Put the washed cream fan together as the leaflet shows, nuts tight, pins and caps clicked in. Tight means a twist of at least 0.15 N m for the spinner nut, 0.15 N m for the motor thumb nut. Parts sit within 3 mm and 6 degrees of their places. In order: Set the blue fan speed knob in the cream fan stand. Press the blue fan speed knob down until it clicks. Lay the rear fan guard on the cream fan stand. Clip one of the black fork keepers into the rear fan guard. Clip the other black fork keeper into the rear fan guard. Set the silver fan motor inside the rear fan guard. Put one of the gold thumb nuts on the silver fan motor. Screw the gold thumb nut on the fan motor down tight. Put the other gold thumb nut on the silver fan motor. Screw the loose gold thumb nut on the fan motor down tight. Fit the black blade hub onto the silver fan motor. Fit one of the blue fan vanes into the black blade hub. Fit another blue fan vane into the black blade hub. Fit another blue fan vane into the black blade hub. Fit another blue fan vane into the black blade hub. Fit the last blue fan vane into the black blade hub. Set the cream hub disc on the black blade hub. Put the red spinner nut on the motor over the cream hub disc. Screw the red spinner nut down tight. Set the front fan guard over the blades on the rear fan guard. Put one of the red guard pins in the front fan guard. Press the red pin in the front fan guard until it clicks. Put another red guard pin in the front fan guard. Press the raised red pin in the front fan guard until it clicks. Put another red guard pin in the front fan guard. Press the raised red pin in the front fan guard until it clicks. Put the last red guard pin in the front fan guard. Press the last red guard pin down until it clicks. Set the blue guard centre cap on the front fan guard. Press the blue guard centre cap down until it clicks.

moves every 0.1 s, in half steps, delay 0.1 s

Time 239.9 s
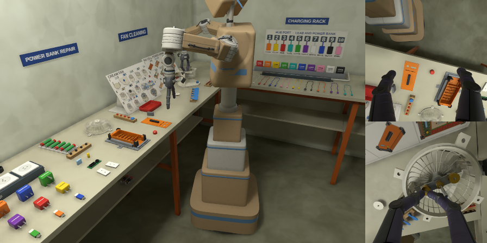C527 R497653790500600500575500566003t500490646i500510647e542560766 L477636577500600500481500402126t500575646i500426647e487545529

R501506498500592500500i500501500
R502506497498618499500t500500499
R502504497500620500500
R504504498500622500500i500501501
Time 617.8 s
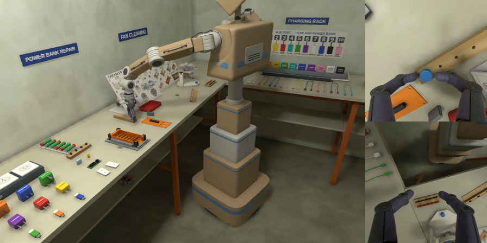C527 R580636765500600500427500432052t500465646i500534647e625546783 L409681617499600500452500588033t500525630i500475631e457580610

L504500501
Lt500495500i500505500
hold
Li500505500
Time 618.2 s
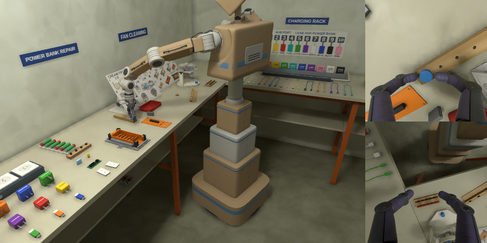C527 R580636765500600500427500432052t500465646i500534647e625546783 L409681617499600500452500588030t500523630i500477631e457581610

Lt500498500i500505500
Lt500498500i500505500
Lt500503500i500501500
L504498499t500501499i500503498
Lt500498498i500505497
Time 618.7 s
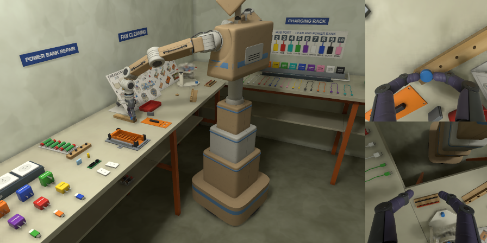C527 R580636765500600500427500432052t500465646i500534647e625546783 L409681617499600500452500588024t500522630i500481631e457581610

Li500505497
L504498501t500496499i500506498
hold
L504498501
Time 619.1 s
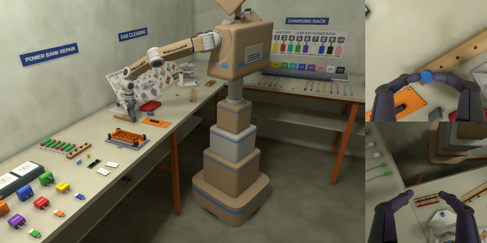C527 R580636765500600500427500432052t500465646i500534647e625546783 L409682617499600500452500588021t500521629i500483629e457581610

hold
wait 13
L504482499
L504468499
L503460497
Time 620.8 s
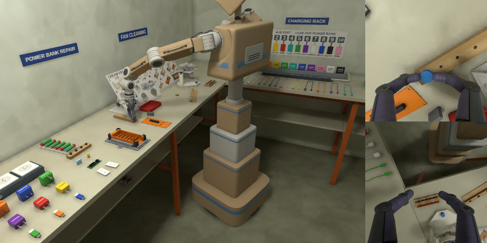C527 R580636765500600500427500432052t500465646i500534647e625546783 L409682617499600500452500588021t500521629i500483629e457581610

L506460498
L506472500
hold
L504496499
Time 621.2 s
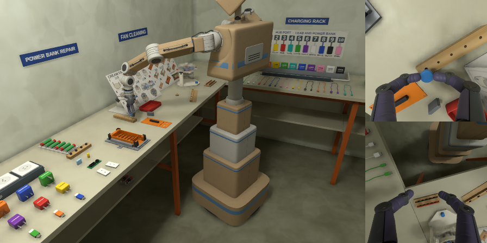C527 R580636765500600500427500432052t500465646i500534647e625545783 L409674617499600500452499588021t500521629i500483630e457575606

hold
L507494504
L519486524500492500500
L533474551500484500500
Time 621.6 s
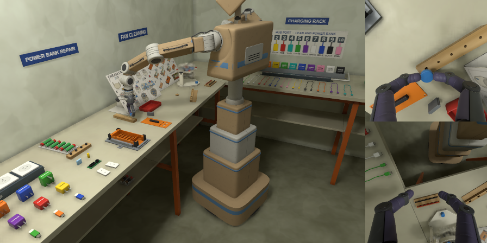C527 R580636765500600500427500432052t500465646i500534647e625546783 L409674617499600500452500588021t500521629i500483630e457575606

L548464578499476498500
L560456598499470498500
L565454607499468498500
L565454607500466500500
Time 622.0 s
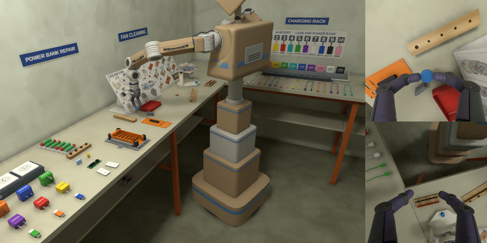C527 R580636765500600500427500432052t500465646i500534647e625546783 L418668632500600500439500579021t500521629i500483630e456571605

L567452608502466499500
L567452608501466498500e492480562
L568452612501466498500e495468578
L568454612499466498500e500460589
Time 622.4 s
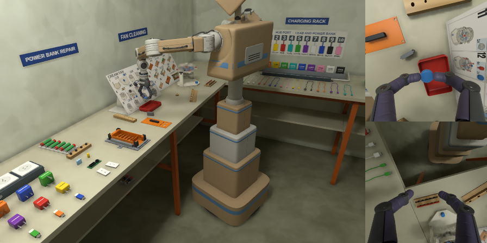C527 R580636765500600500427500432052t500465646i500534647e625545783 L431659655499600500422499562021t500521629i500483630e455567612

L568454610499466498500e510462597
L567454608499466498500e517462599
L564452605499466498500e525462599
L561454601501468498500e530466595
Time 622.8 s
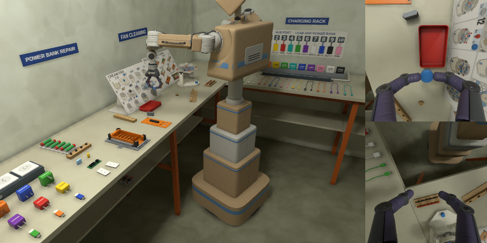C527 R580636765500600500427500432052t500465646i500534647e625546783 L442651675500600499410500544021t500521629i500483630e457559630

L551464581502474499500e529478577
L540470562502480499500e527482561
L521486530
hold
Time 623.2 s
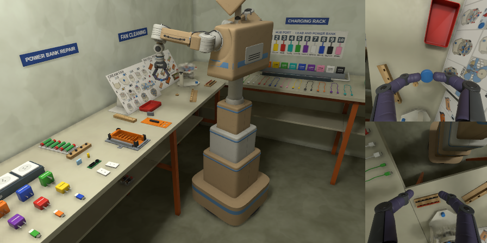C527 R580636765500600500427500432052t500465646i500534647e625545783 L455643695500600499403500523021t500521629i500483630e463553646

L501498498
Lt500496498i500504499
hold
hold
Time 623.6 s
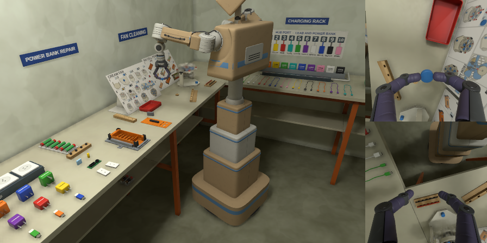C527 R580636765500600500427500432052t500465646i500534647e625545783 L455642697501600500402501522021t500521629i500483630e463553647

L499498498i500506498
L499500496
hold
hold
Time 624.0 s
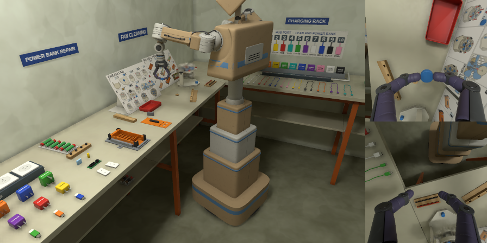C527 R580636765500600500427500432052t500465646i500534647e625545783 L455642697501600500403501522021t500520629i500483630e463553647

L501496498
hold
B502499498
L501498498 B507494490
B515487479
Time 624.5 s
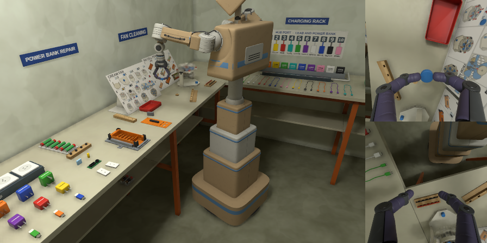C527 R580636765500600500427500432052t500465646i500534647e625545783 L455642697501600500403501523021t500520629i500483630e463553647

B523481469
B530475460
B533472454
B536469450
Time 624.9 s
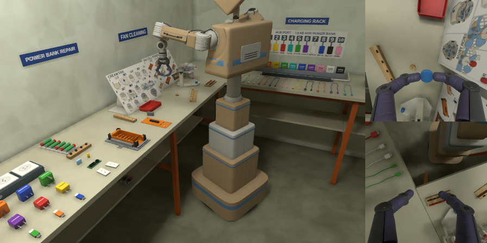C527 R589636779500600500421500439052t500465646i500534647e635546791 L458643724501600500405501532021t500520629i500483630e462553670

B538467447
R504498498 B536469450
B533472455
B529475460
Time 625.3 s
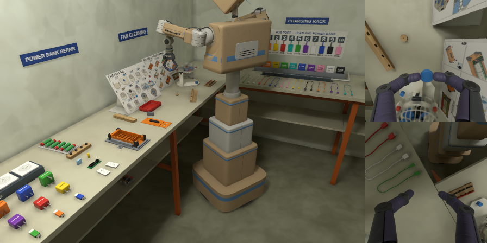C527 R606636797500600500413500452052t500465646i500534647e653545801 L469642761501600499411501545021t500520629i500483630e464553706

B523481469
B515488479
B507495491
hold
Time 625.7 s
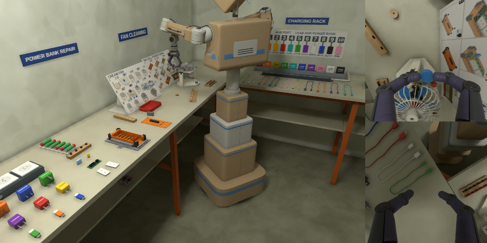C527 R617637805500600500409500459052t500465646i500534647e665545807 L477642781500600499415501552021t500520629i500483630e468553729

hold
hold
hold
L520480515501494502500
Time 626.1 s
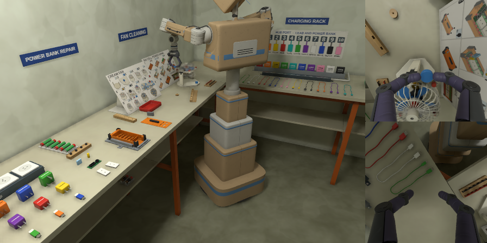C527 R616636805500600500409500459052t500465646i500534647e665545807 L476642780501600500415501552021t500520629i500483630e468553730

L537460530503488501500e535474527
L559442547504480502500e560460542
L572436560504476502500e581458552
L584454571505472504500e597480562
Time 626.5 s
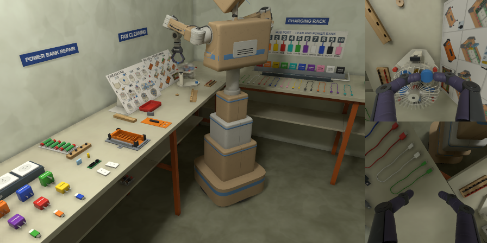C527 R616636805500600500409500459052t500465646i500534647e665545807 L485634788499600502410499543021t500520629i500483630e474548734

L581484571505472504500
L563514554502478503500
L538530532501486502500
L517524510503494501500
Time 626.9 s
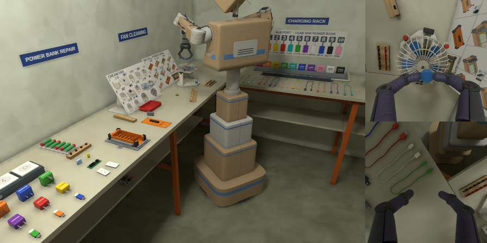C527 R617636805500600500409500459052t500465646i500534647e665545807 L500632801496600503404496527021t500520629i500483630e493547746

hold
hold
hold
hold
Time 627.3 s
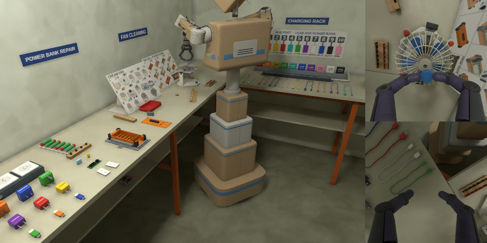C527 R616636805500600500409500459052t500465646i500534647e665545807 L501635802496600504403495525021t500520629i500483630e495550747

L500500493
L498502489
L498504487
L498502487
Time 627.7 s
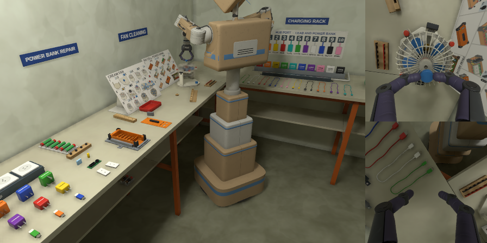C527 R617636805500600500409500459052t500465646i500534647e665545807 L501635802496600504403495526021t500520629i500483630e494550747

L498502487
L497502488
L499506491
L500506493
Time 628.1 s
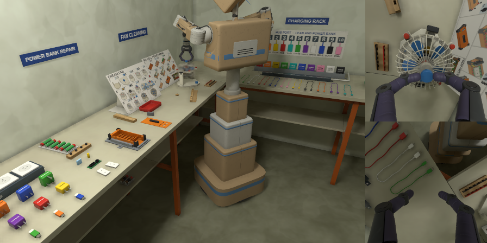C527 R616636805500600500409500459052t500465646i500534647e665545807 L500636800496600504403495526021t500520629i500483630e492550746

L499508496
L499508496
L499508496
L499506496
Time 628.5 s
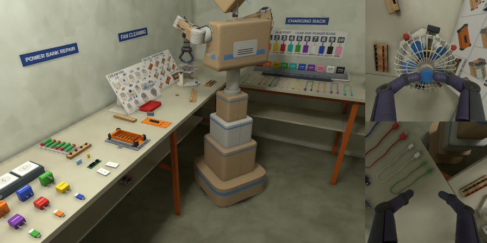C527 R616636805500600500409500459052t500465646i500534647e665545807 L501638800496600504403495526021t500520629i500483630e492551746

L499504496
hold
L499498496t500497500i500507497
hold
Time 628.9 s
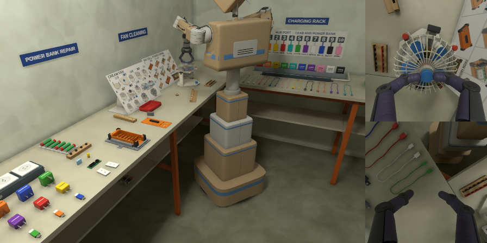C527 R616636805500600500409500459052t500465646i500534647e665545807 L500639800496600504403495526021t500520629i500483630e492552746

hold
Lt500497499i500505498
Lt500499499i500501499
Lt500501499i500499500
Lt500503499i500497500
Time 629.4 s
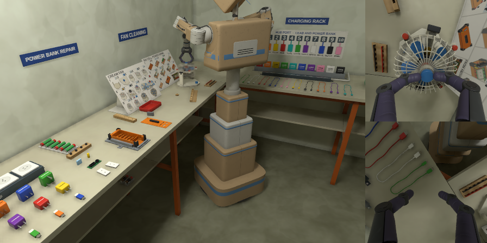C527 R616636805500600500409500459052t500465646i500534647e665545807 L500639800496600504403495526021t500521630i500483630e492552746

Lt500505500i500495500
hold
Lt500501500i500496500
Lt500499500i500497500
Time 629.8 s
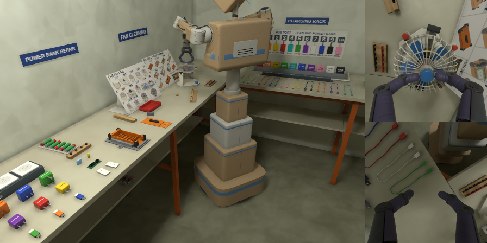C527 R616636805500600500409500459052t500465646i500534647e665545807 L500639800496600504403495526030t500526630i500479630e492552746

hold
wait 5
L499496496
L499492496
L499486496
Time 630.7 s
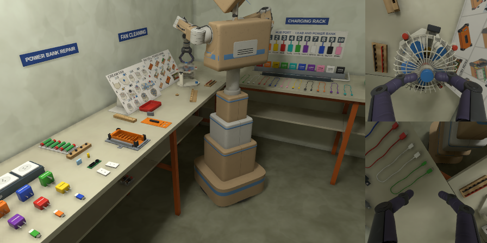C527 R616636805500600500409500459052t500465646i500534647e665545807 L500639800496600504403495526032t500525630i500476630e492552746

L499484496
L499484496t500494500i500505500
L499488496
hold
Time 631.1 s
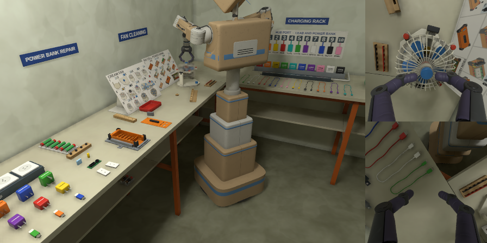C527 R616636805500600500409500459052t500465646i500534647e665545807 L500637800496600504403495526032t500525630i500476630e492551746

Li500505500
Lt500499500i500505500
Lt500498500i500505500
Lt500497500i500505500
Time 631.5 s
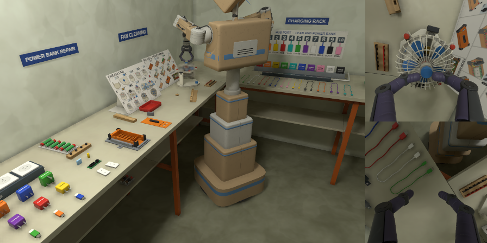C527 R616636805500600500409500459052t500465646i500534647e665545807 L500636800496600504403495526019t500519630i500483630e492550746

Lt500496500i500505500
Li500505500
Lt500496500i500505500
Lt500496500i500505500
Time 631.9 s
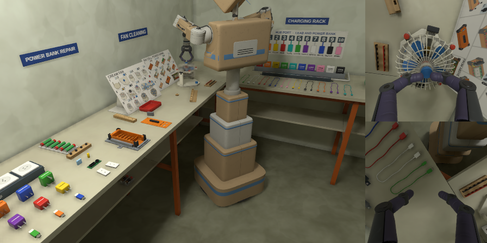C527 R616636805500600500409500459052t500465646i500534647e665545807 L500636800496600504403495526010t500515630i500488630e492550746

Lt500496500i500505500
Lt500496500i500505500
Lt500496500
Lt500496500
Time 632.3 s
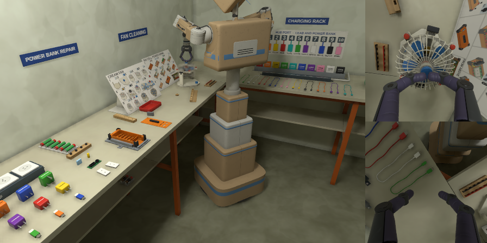C527 R616636805500600500409500459052t500465646i500534647e665545807 L500636800496600504403495526000t500510630i500494631e492550746

Lt500496500
Lt500500499i500503499
Lt500499498i500505497
Lt500499498
Li500504498
hold
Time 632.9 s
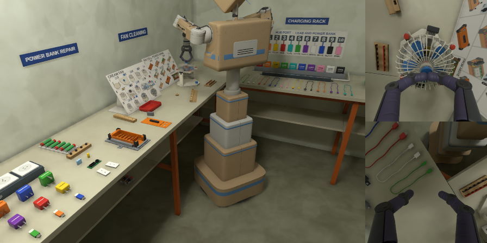C527 R616636805500600500409500459052t500465646i500534647e665545807 L500636800496600504403495526000t500509630i500495631e492550746

hold
L501504494
L501510494
L499512496i500503498
L498512497
L497514495t500492495i500512492
